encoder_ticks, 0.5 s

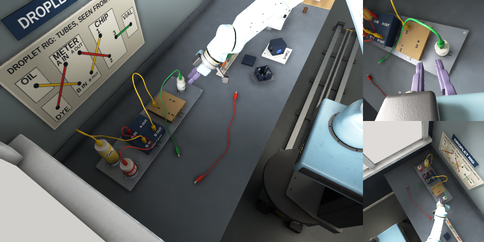R joints 11 37 28 106 49 12 -74, 638 171 956, 46 48 -75, 53 -82 -20, 22. Torso joints 495. Camera 351 620 1545, 32 -41 -85, -84 -54 -6
2173,2466,2368,3255,2606,2189,1207,22,495

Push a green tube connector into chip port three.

2032,2461,2213,3230,2552,2449,1505,22,495
